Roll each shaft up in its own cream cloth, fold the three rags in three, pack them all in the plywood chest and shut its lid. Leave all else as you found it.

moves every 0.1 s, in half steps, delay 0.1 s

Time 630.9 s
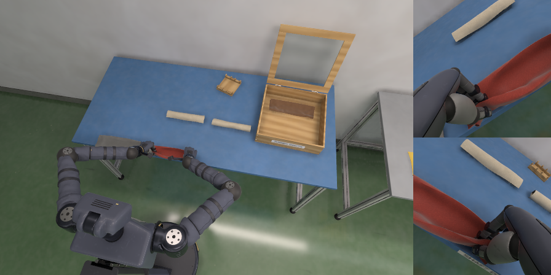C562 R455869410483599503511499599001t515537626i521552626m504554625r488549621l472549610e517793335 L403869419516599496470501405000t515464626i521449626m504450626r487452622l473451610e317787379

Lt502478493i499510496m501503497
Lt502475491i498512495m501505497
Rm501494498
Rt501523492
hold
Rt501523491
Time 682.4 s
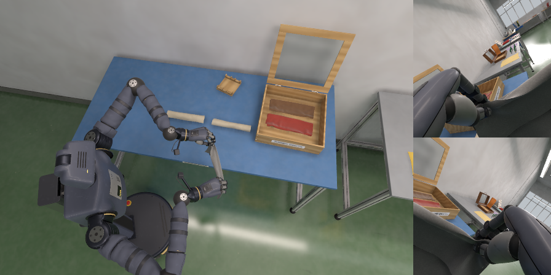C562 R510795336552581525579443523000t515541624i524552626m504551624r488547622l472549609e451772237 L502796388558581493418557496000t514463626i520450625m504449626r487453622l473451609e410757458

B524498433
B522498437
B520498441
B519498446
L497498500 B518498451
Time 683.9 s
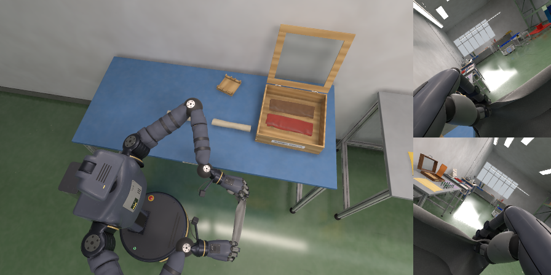C562 R519795275558581502581442490000t515541624i524552626m504551624r488547622l472549609e427772207 L531795327550581470424558529000t515463626i522450625m504449626r487453622l473451609e475757426

B525499503
B532499506
B540500509
B547500510
B552500509
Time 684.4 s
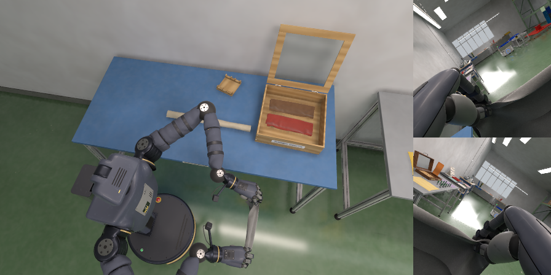C562 R537795269558581502581442489000t515541624i524552626m504551624r488547622l472549609e445772202 L550795321550581470424558529000t515463626i522450625m504449626r487453622l473451609e495757421

B557501508
B562501508
B565501506
B567501506
B569502506
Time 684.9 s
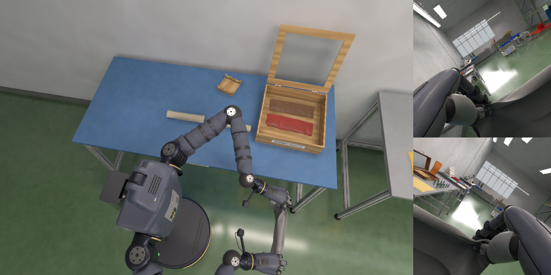C562 R571795262558581503581442490000t515541624i524552626m504551624r488547622l472549609e479772195 L584796314550581471423558529000t515463626i522450625m504449626r487453622l473451609e527757414

B570502504
B569502502
B568502500
B565501500
B562501498
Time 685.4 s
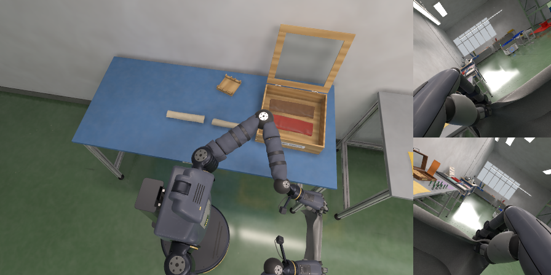C562 R609796256558581503581443491000t515541624i524552626m504551624r488547622l472549609e517772187 L621796308550581471423557528000t515463626i522450625m504449626r487453622l473451609e563757407

B558501499
B553501499
B547501498
B540501498
B533501498
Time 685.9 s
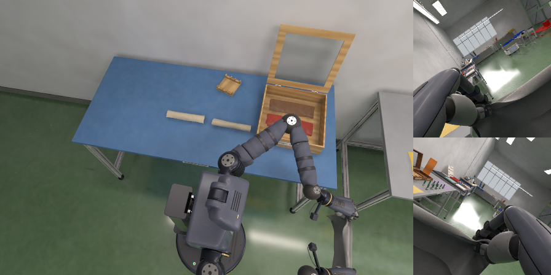C562 R636796250558582503581443491000t515541624i524552626m504551624r488547622l472549609e545772182 L648796302550582471423557528000t515463626i522450625m504449626r487453622l473451609e590757402

B526501498
B518501498
B510501498
B504501501
B502501507
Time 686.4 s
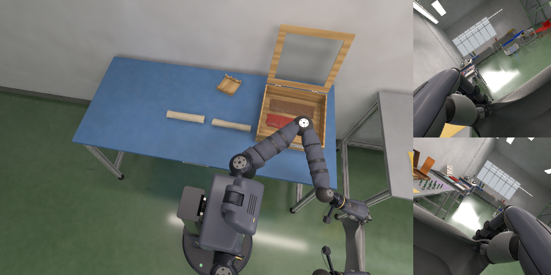C562 R645796248558582503581443491000t515541624i524552626m504551624r488547622l472549609e553772180 L657796300550581471423557528000t515463626i522450625m504449626r487453622l473451609e599757399

B504501515
B507501523
L505502504 B510501529
L505502504 B513501535
R500500503 B515502541
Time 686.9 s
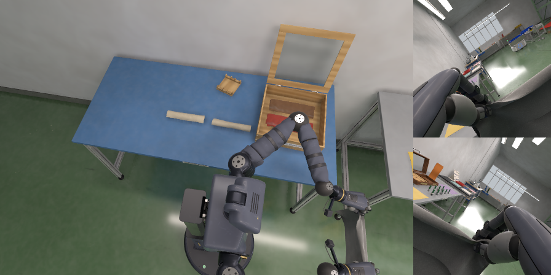C562 R654795261557581509582442499000t515541624i524552626m504551624r488547622l472549609e569772184 L661796314553581476421558521000t515463626i522450625m504449626r487453622l473451609e594757408

R500500503 B517502547
B519502552
B521502556
R502500501 B523502561
L500500503 B525502566
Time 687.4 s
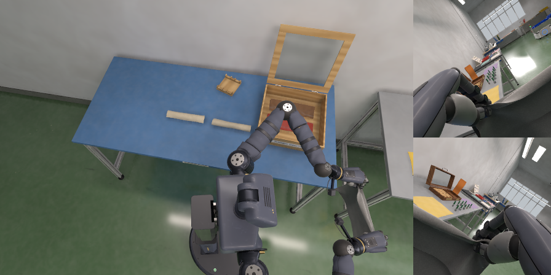C562 R671795294554581521580442516000t515541624i524552626m504551624r488547622l472549609e605772201 L666796347557581488418558503000t515463626i522450625m504449626r487453622l473451609e580757424

B526502570
B527503573
R498498503 B528503575
B529503576
L499500502 B529503576
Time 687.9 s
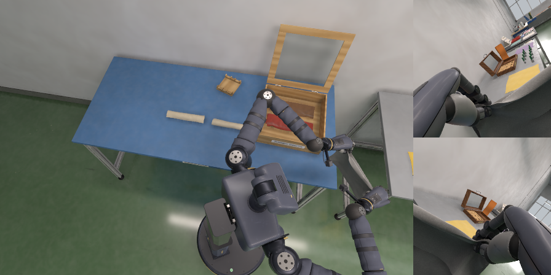C562 R682795344546581536572443539000t515541624i524552626m504551624r488547622l472549609e647772236 L662796394558581505421558479000t515463626i522450625m504449626r487453622l473451609e557757442

R500500500 B529503577
B529503577
B528503576
B528502574
B527502571
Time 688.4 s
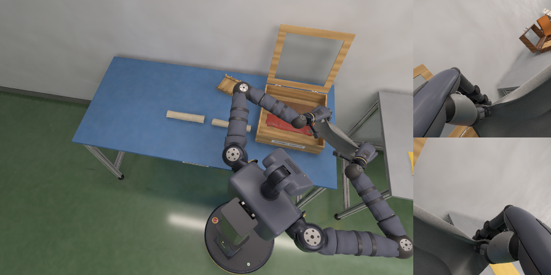C562 R679795393533581547558443558000t515541624i524552626m504551624r488547622l472549609e673772274 L646796435554581522430558457000t514463626i522450625m504449626r487453622l473451609e534757450

B526502569
B524502566
B523502562
B522502558
B520502552
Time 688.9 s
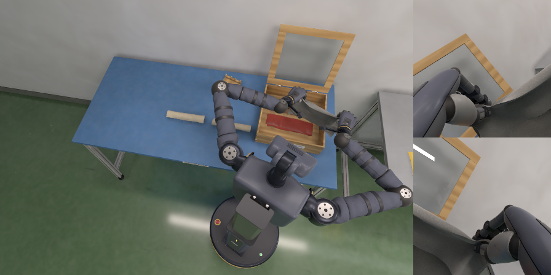C562 R661795441518581555538443572000t515541624i524552626m504551624r488547622l472549609e691772331 L617796471545581536446558439000t514463626i522450625m504449626r487453622l473451609e503757453

L501500498 B517501546
R501498496 B515501541
B513501536
L500498497 B511501530
B509501524
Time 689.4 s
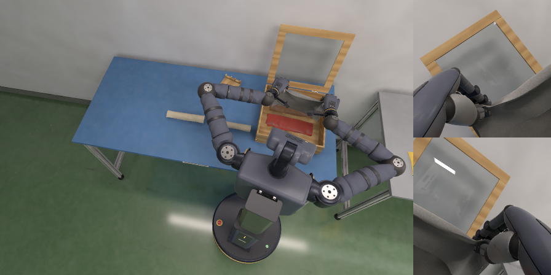C562 R646795463509581557526443577000t515541624i524552626m504551624r488547622l472549609e693772359 L598796486539581543456558431000t514463626i522451625m504449626r487453622l473451609e488757451

R501500498 L501498498 B506501517
R502500497 L504498498 B503501510
L504498495
hold
hold
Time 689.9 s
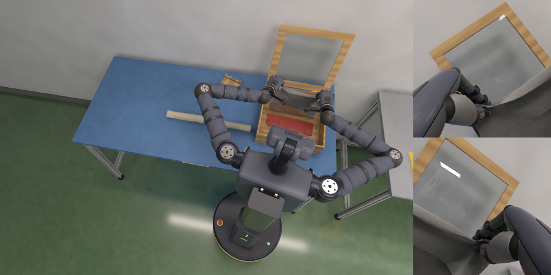C562 R643795467508581558524442578000t515541624i524552626m504551624r488547622l472549609e694772364 L595796488538581544458558430000t514463626i522451625m504449626r487453622l473451609e486757450

hold
hold
hold
hold
hold
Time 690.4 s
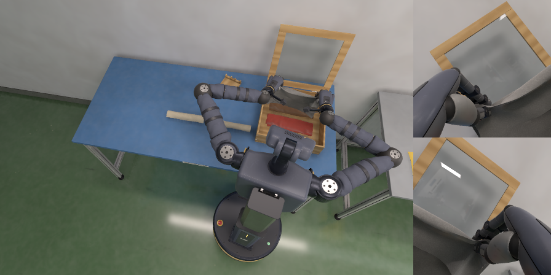C562 R643795467507581558524442578000t515541624i524552626m504551624r488547622l472549609e693772365 L594796489538581544459558430000t514463626i522451625m504449626r487453622l473451609e486757450

B500500500
hold
hold
hold
hold
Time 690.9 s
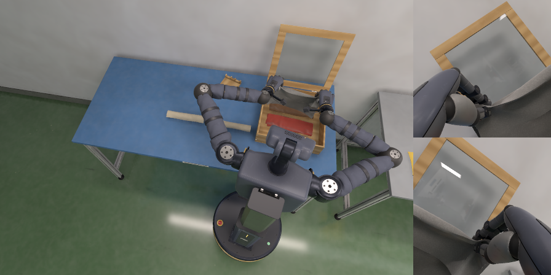C562 R643795467507581558524442578000t515541624i524552626m504551624r488547622l472549609e693772365 L594796489538581544459558429000t514463626i522451625m504449626r487453622l473451609e486757450

hold
hold
hold
hold
hold
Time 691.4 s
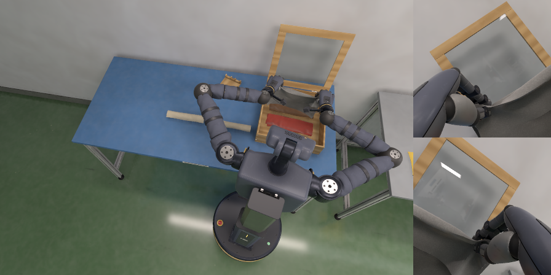C562 R643795467507581558524442578000t515541624i524552626m504551624r488547622l472549609e693772365 L594796489538581544459558430000t514463626i522451625m504449626r487453622l473451609e486757450

hold
hold
hold
hold
hold
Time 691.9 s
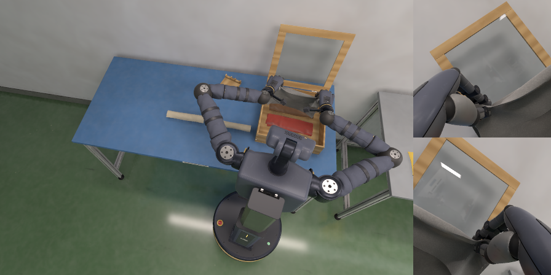C562 R643795467507581558524442578000t515541624i524552626m504551624r488547622l472549609e693772365 L594796489538581544459558430000t514463626i522451625m504449626r487453622l473451609e486757450

hold
hold
hold
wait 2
R511520506500494500500 L506520495500494500500
R522540514500488500500 L513540493500488500500
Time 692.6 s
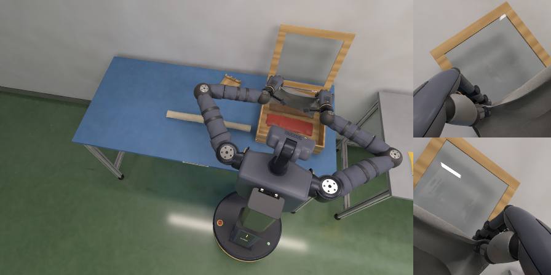C562 R643796467507581558523442578000t515541624i524552626m504551624r488547622l472549609e694773364 L594796489537581545459558429000t514463626i522450625m504449626r487453622l473451609e487758451

R528548516500486500500 L519550492500486500500
R528548516502486501500 L521550493500486500500e548520517
R525548517502486501500 L518548494500486500500e549522515
R523546516500488500500 L515546494502486501500e547526514
R516546515500492500500 L509548502e531524509
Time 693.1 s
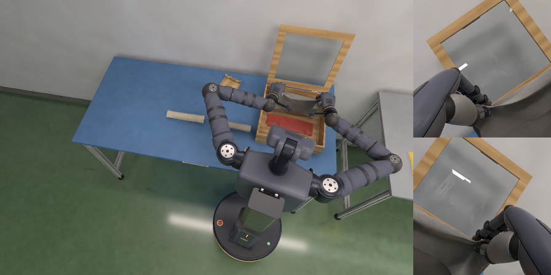C562 R650809472500581558513442581000t515541624i524552626m504551624r488547622l472549609e696780360 L599809487531581549469558425000t514463626i522450625m504449626r487453622l473451609e499765455

R511550519 L506548512500496500500e518524506
R507550521 L504548518e511530506
R504546518 L504544518e509528505
R503530510 L503528510e509514502
hold
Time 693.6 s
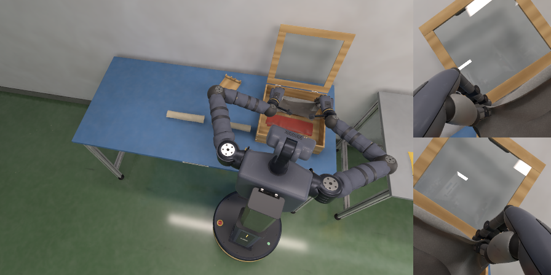C562 R652822477498581558511443581000t515541624i524552626m504551624r488547622l472549609e694786362 L600822490530581550471558424000t514463626i522451625m504449626r487453622l473451609e503771457

hold
hold
hold
hold
R499500502 L499500502
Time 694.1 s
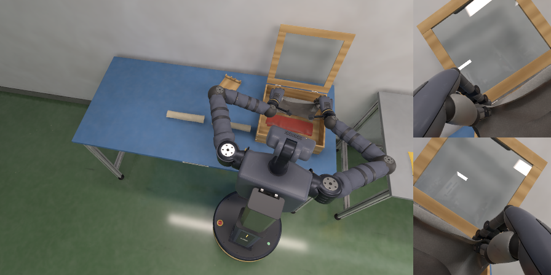C562 R652822477498581558511442581000t515541624i524552626m504551624r488547622l472549609e694786362 L600822490530581550471558424000t514463626i522451625m504449626r487453622l473451609e503771457

L499498502
R500500500
hold
hold
hold
